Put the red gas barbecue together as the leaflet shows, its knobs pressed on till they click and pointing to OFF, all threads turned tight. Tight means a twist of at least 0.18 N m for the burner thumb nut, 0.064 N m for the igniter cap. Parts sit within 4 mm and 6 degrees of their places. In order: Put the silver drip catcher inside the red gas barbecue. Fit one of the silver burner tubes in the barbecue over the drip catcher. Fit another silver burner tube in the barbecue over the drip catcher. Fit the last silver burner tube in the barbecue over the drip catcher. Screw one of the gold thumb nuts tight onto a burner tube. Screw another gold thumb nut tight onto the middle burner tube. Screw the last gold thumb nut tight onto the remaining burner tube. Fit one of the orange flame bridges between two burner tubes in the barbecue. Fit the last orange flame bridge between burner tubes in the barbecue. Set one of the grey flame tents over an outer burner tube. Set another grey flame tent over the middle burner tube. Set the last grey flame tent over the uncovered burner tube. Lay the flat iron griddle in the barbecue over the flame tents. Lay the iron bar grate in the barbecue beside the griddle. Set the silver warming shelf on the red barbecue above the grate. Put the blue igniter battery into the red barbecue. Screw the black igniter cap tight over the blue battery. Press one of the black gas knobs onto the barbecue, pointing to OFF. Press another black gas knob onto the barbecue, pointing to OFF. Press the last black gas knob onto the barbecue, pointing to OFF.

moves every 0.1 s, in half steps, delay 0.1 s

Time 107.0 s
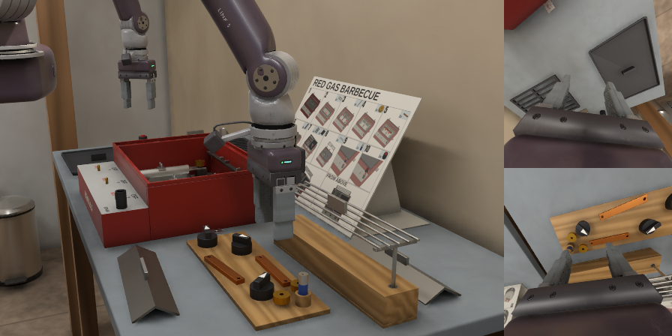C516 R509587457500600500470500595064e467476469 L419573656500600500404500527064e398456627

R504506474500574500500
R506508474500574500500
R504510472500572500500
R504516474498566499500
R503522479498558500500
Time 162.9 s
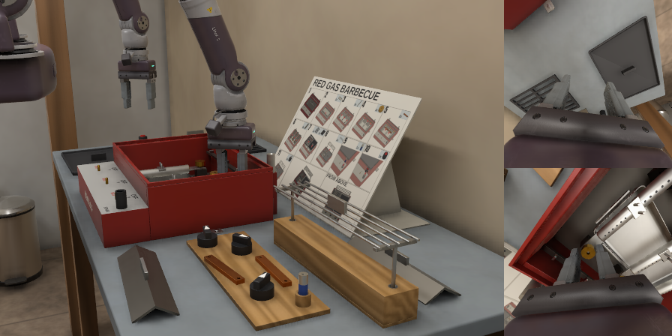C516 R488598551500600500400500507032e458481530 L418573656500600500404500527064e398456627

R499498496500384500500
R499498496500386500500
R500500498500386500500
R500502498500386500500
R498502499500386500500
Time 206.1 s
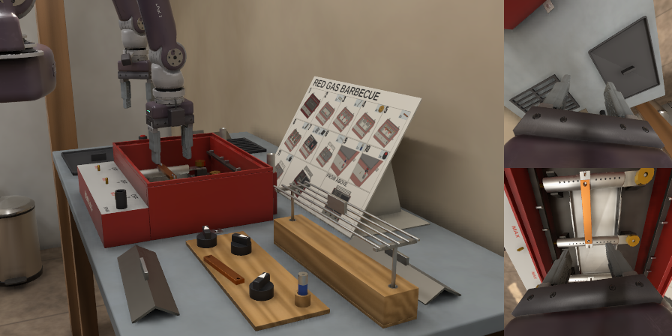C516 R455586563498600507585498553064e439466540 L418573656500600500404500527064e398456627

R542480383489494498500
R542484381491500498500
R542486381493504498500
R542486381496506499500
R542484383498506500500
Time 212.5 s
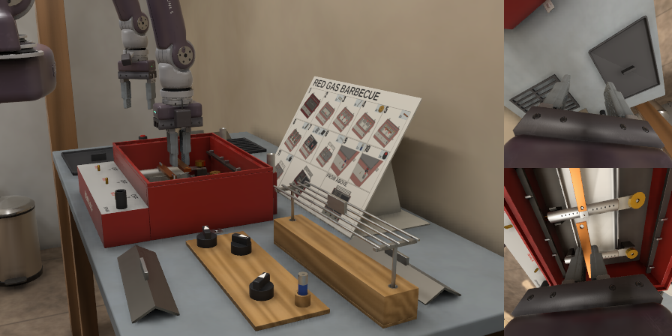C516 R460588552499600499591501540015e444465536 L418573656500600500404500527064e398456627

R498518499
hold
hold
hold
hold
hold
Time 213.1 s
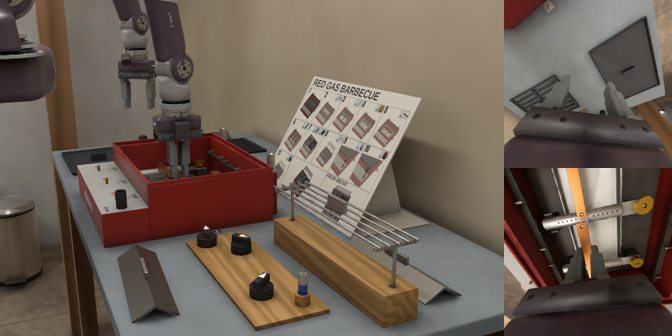C516 R459594553500600500592500540015e445470537 L418573656500600500404500527064e398456627

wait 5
R500502498
R500504498502502501500
R500506500
R500508500
R500508498
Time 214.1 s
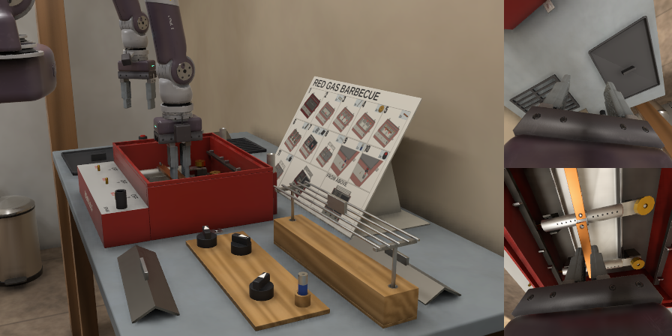C516 R459595554499600501592500539015e445471537 L418573656500600500404500527064e398456627

R499508496
R500508498
R500508498
R500506498
R500508498
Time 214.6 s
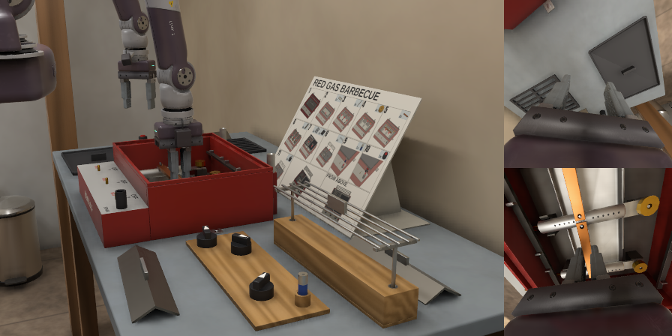C516 R459598554499600501592500539015e446473538 L418573656500600500404500527064e398456627

R498508499
R498508499
R500506498
R500498498
hold
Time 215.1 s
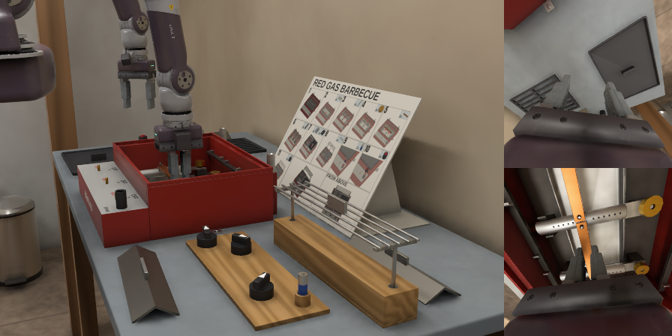C516 R459599554500600501592500539015e446475539 L418573656500600500404500527064e398456627

hold
hold
hold
hold
R499498496500500500511
hold
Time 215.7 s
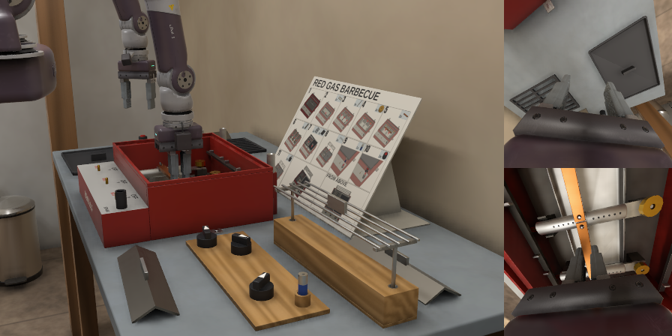C516 R459599554499600501592500539015e446475538 L418573656500600500404500527064e398456627

hold
hold
R500496498500500500538
R499476496
R500452490498500499500
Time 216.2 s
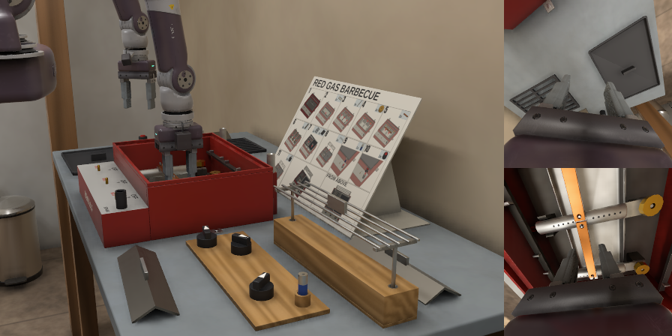C516 R460599554499600501592500539055e446475538 L418573656500600500404500527064e398456627

R504434464
R509428436
R513442408500502500500
R515464392500504500500
R515482383498506500500
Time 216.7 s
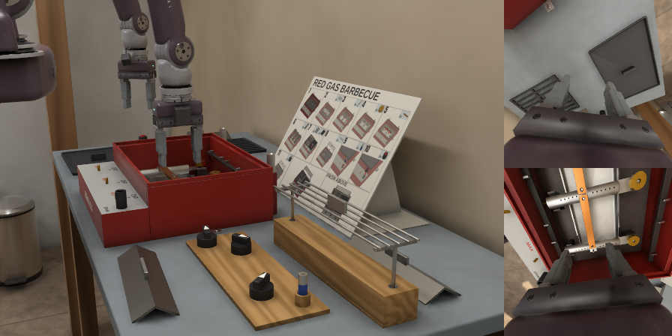C516 R462583541500600501592499539064e446459528 L418573656500600500404500527064e398456627

R512492380498508500500
R511498380498510500500
R506500379498510500500
R502498378500510500500
R498498379500508500500e500500405 Le500500502
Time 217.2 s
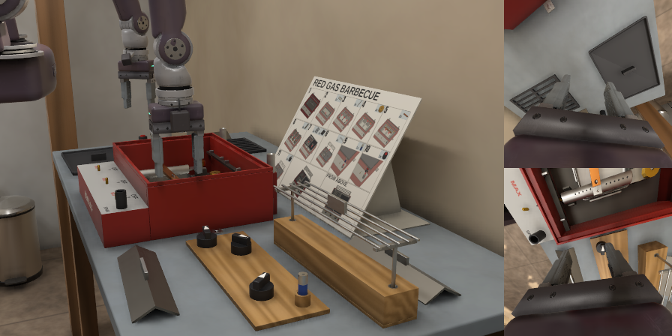C516 R465581510500600500595500532064e453455505 L418573656500600500404500527064e398456627

R492502381e485506405 Le503500503
R482506381e484510407 Le503500503
R471518386
R461532396
R459550423500496500500
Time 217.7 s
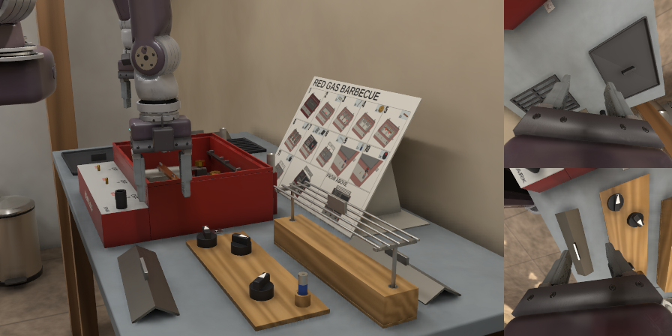C516 R462583478500600500596500529064e451457480 L418573656500600500404500527064e398455628

R464560451500494500500
R479552474
R492536492
R496518501
R496506501
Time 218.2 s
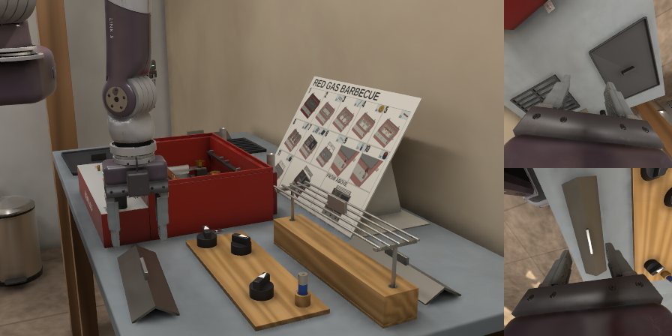C516 R455596466500600500595500531064e451469467 L418573655500600500404500527064e398455628

hold
hold
hold
hold
hold
R499500502
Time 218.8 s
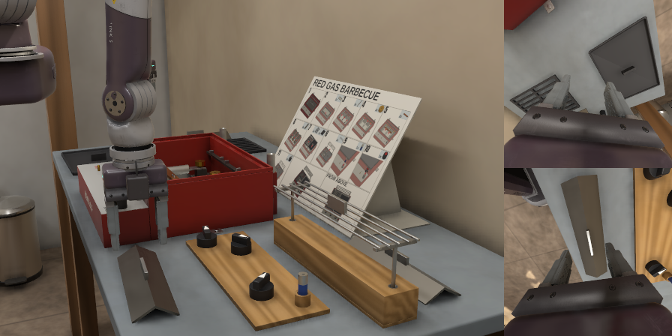C516 R455597466500600500595500531064e451470467 L418573656500600500404500527064e398455628

hold
hold
hold
R500510500500500500462
R502524500
R504536499
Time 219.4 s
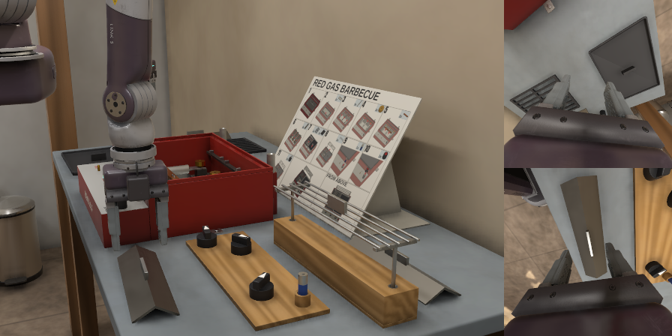C516 R455598467500600500595500531052e452471467 L418573656500600500404500527064e398455628

R504542499
R502538500
R498528500
R498516500
R498508500
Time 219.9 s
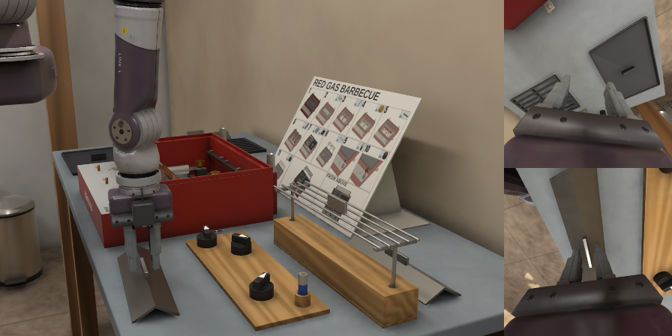C516 R456608467500600500595500531026e455481466 L419573656500600500404500527064e398455628

hold
hold
R500498498500498500474
hold
hold
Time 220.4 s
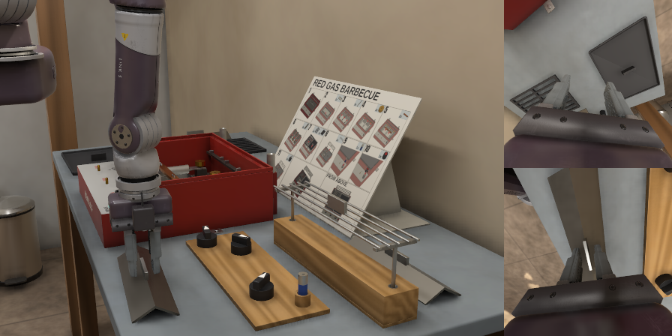C516 R456609467500600500595500532014e455482466 L419573656500600500404500527064e398455628

hold
hold
hold
R498476500
R500448502
R506418507500494500500e493422512 Le500502500
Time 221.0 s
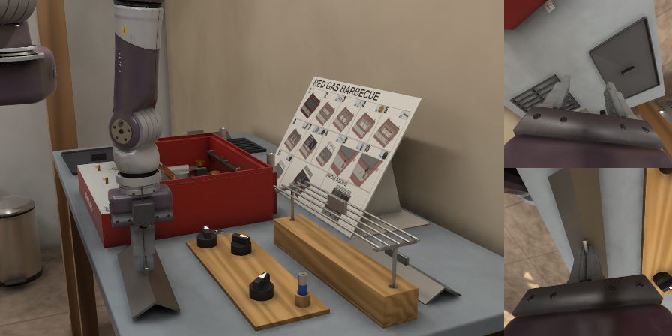C516 R457606467500600500595500532005e455480467 L419573655500600500404500527064e398455628

R512398516502486500500
R520394534502476500500
R527402551500466502500
R529418571500454502500
R530436590500442502500
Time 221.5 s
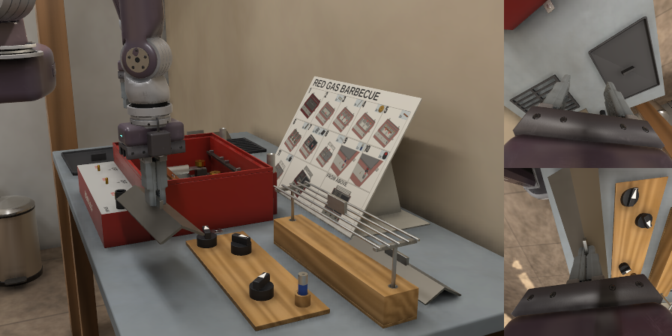C516 R462580476500600500586500552005e450456476 L418573656500600500404500527064e398456628

R528454602502436500500
R524468609502432500500e505476581 Le500500498
R519482615502430501500
R518492617502428501500
R514496618502428500500
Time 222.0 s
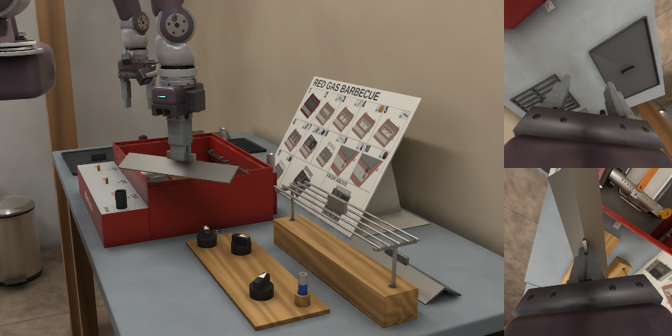C516 R469571505500600499539501592005e449447498 L419573656500600500404500527064e398455628

R512496618502428500500
R507498617502430501500
R508502611504432501500
R506514593502442500500
R503526571502456500500
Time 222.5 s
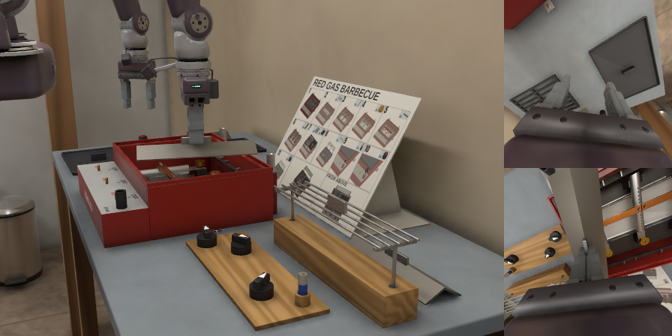C516 R472571536500600499475501597005e447450519 L418573656500600500404500527064e398455627

R502530541502476500500
R499528515502490500500
R498518500
hold
hold
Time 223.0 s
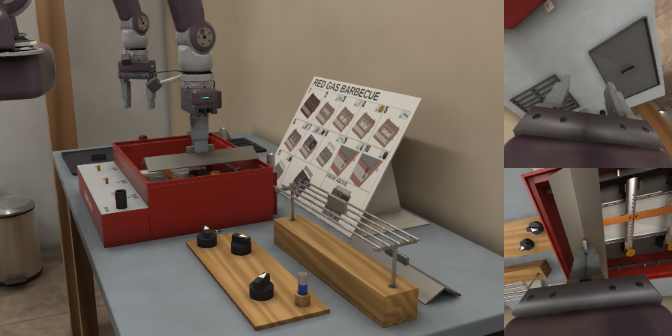C516 R472578543500600500460500592005e449457526 L418573656500600500404500527064e398455627

hold
hold
R500498498
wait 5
R500500498
R500504498
R500508498502500500500
R500508498
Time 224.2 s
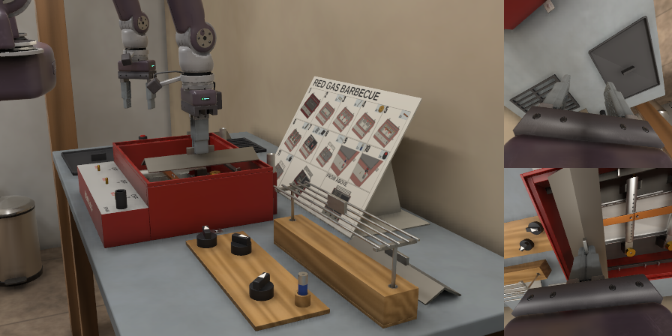C516 R472578543500600500460500592005e449458526 L418573656500600500404500527064e398455628

R500508498
R498508499
R498508499
R497508497
R499508496
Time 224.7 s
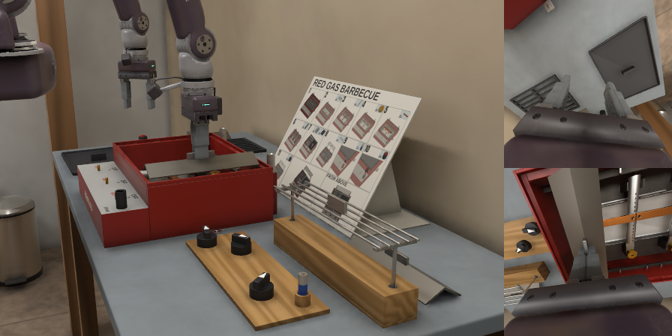C516 R472581544500600500460500592005e450460527 L418573656500600500404500527064e398455628

R500508498
R500508498
R498508499
R498508499
R500508498
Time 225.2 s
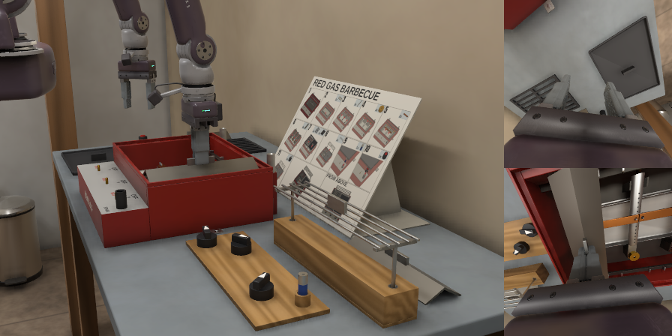C516 R472584543500600500460500592005e451462527 L418573656500600500404500527064e398455628

R500508498
R500508498
R500510498
R500508498
R498508499
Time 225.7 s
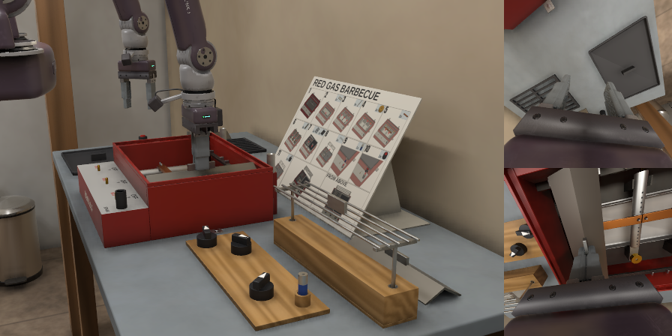C516 R472587543500600500460500592005e452465528 L418573656500600500404500527064e398455628

R497508497
R499508496
R500508498
R500508498
R500508498
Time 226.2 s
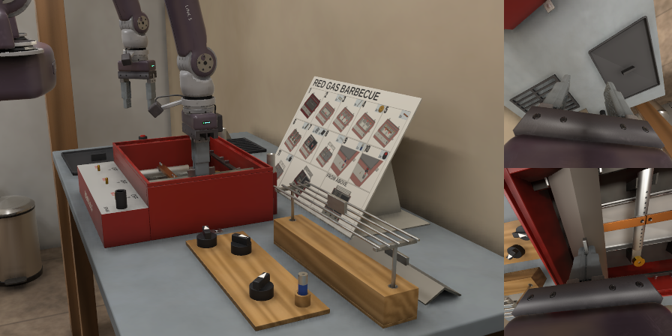C516 R472590543500600500460500592005e453467529 L418573656500600500404500527064e398455628

R500506498
hold
R500498498
hold
hold
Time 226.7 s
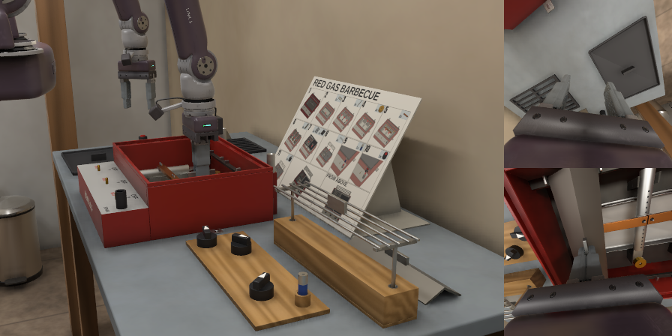C516 R473591543500600500460500592005e453469529 L418573656500600500404500527064e398456628

R498498499
hold
hold
R500498498500500500513
hold
hold
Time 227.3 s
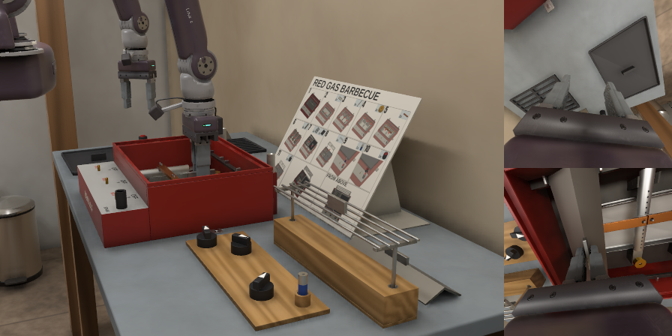C516 R473591544500600500460500592018e453468529 L418573656500600500404500527064e398455628

hold
R497496497500500500540
R497478497500500500540
R501456494500502500516
R511440469500512500500
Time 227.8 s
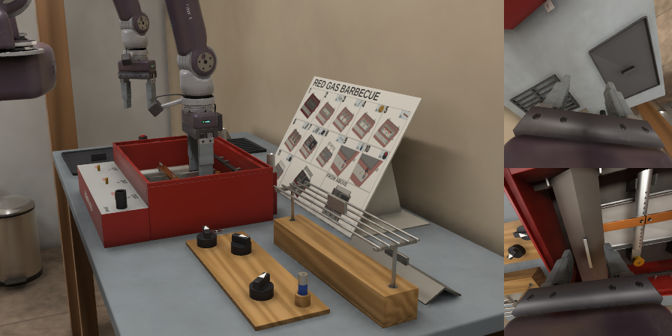C516 R472588543500600500460500592058e452467529 L418573656500600500404500527064e398455628

R522434435500524500500
R531450406500536500500
R538472390500542502500
R540486384499546502500
R540490382498546500500
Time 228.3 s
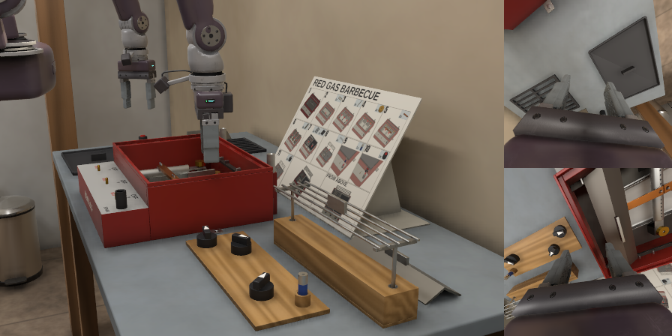C516 R480576522500600501488499599064e454455513 L418573656500600500404500527064e398456628

R540492382498546499500
R540490382498546499500
R537490386498544500500
R537492395498542500500
R528494417498534500500
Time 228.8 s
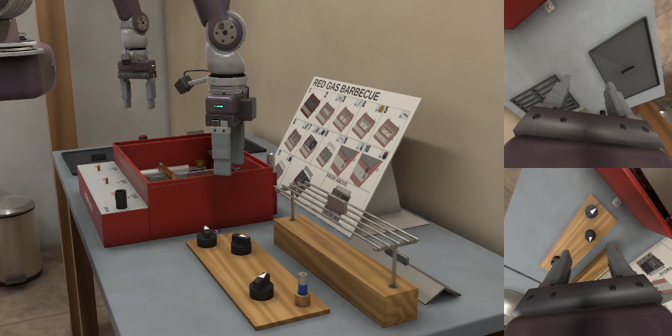C516 R491573492500600501530499595064e458454492 L418573656500600500404500527064e398456628

R520496444498522499500
R508498471498512499500
R502498489
hold
hold
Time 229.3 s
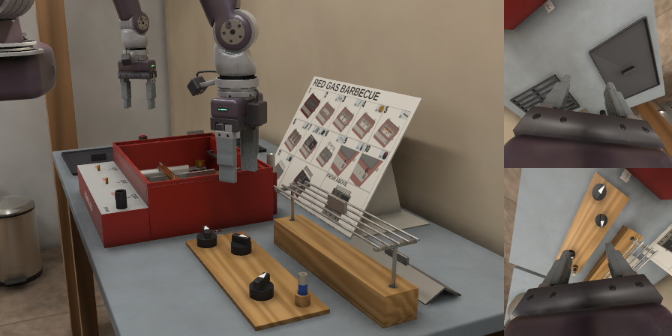C516 R495573481500600500544500590064e460456484 L418573656500600500404500527064e398456628

hold
B505505500
B513514500
B522525500
B531533500
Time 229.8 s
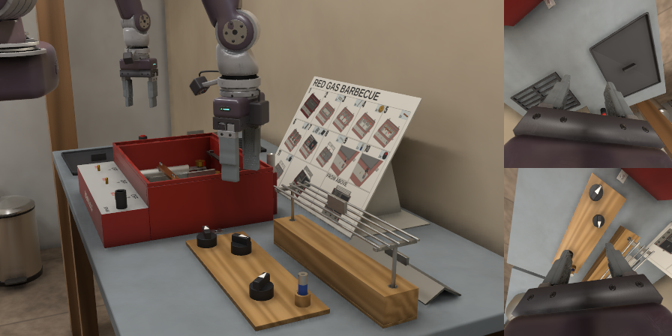C516 R497573485500600501544499590064e461456487 L420572659500600500404500527064e399456631

B537539500
B540543500
B540544500
B537540500
B532534500
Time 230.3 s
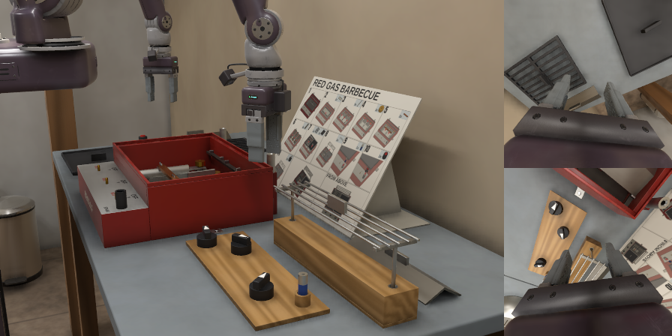C516 R508573516500600500544500590064e471456515 L431573690500600500404500527064e409456658

B525527500
B516518500
hold
hold
hold
